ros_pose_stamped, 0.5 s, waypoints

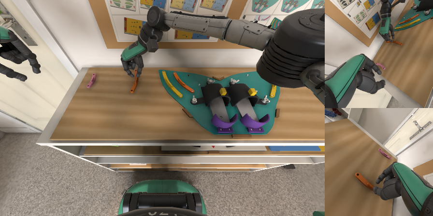R 577 117 51, 0 3 -100, 0 100 3, 1, tips 15 35 124, 16 59 125, 6 44 74, -10 40 66, -21 39 60. L 422 344 186, 0 1 -100, -85 52 1, 8, tips 15 -30 124, 16 -63 126, 7 -44 74, -10 -40 66, -21 -39 60. Base. Head 0 43. Camera 174 0 384, 57 0 -82, 0 -100 0
right_pose: {position: {x: 0.5766, y: 0.1169, z: 0.0507}, orientation: {x: -0.002, y: -1.000, z: -0.016, w: 0.002}}
right_gripper: {position: 0.0013}
right_thumb: {thumb_x: 0.0146, thumb_y: 0.0348, thumb_z: 0.1243}
right_index: {index_x: 0.0157, index_y: 0.0586, index_z: 0.1253}
right_middle: {middle_x: 0.0063, middle_y: 0.0437, middle_z: 0.0743}
right_ring: {ring_x: -0.0098, ring_y: 0.0402, ring_z: 0.0661}
right_little: {little_x: -0.0212, little_y: 0.0390, little_z: 0.0598}
left_pose: {position: {x: 0.4223, y: 0.3441, z: 0.1861}, orientation: {x: -0.490, y: 0.872, z: 0.003, w: 0.000}}
left_gripper: {position: 0.0077}
left_thumb: {thumb_x: 0.0152, thumb_y: -0.0303, thumb_z: 0.1244}
left_index: {index_x: 0.0158, index_y: -0.0626, index_z: 0.1257}
left_middle: {middle_x: 0.0066, middle_y: -0.0435, middle_z: 0.0743}
left_ring: {ring_x: -0.0098, ring_y: -0.0398, ring_z: 0.0662}
left_little: {little_x: -0.0211, little_y: -0.0393, little_z: 0.0597}
base: {forward: 0.0000, left: 0.0000, turn_left: 0.000}
head: {pan: 0.000, tilt: 0.748}

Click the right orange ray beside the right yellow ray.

right_pose: {position: {x: 0.5768, y: 0.1160, z: 0.0320}, orientation: {x: -0.007, y: -1.000, z: -0.016, w: -0.003}}
right_gripper: {position: 0.0010}
right_thumb: {thumb_x: 0.0144, thumb_y: 0.0349, thumb_z: 0.1245}
right_index: {index_x: 0.0153, index_y: 0.0590, index_z: 0.1253}
right_middle: {middle_x: 0.0066, middle_y: 0.0435, middle_z: 0.0746}
right_ring: {ring_x: -0.0098, ring_y: 0.0402, ring_z: 0.0665}
right_little: {little_x: -0.0209, little_y: 0.0390, little_z: 0.0601}
left_pose: {position: {x: 0.4226, y: 0.3443, z: 0.1857}, orientation: {x: -0.490, y: 0.872, z: 0.003, w: 0.000}}
left_gripper: {position: 0.0074}
left_thumb: {thumb_x: 0.0154, thumb_y: -0.0303, thumb_z: 0.1246}
left_index: {index_x: 0.0157, index_y: -0.0626, index_z: 0.1257}
left_middle: {middle_x: 0.0066, middle_y: -0.0438, middle_z: 0.0735}
left_ring: {ring_x: -0.0099, ring_y: -0.0398, ring_z: 0.0663}
left_little: {little_x: -0.0215, little_y: -0.0392, little_z: 0.0591}
base: {forward: 0.0000, left: 0.0002, turn_left: 0.000}
head: {pan: 0.000, tilt: 0.746}
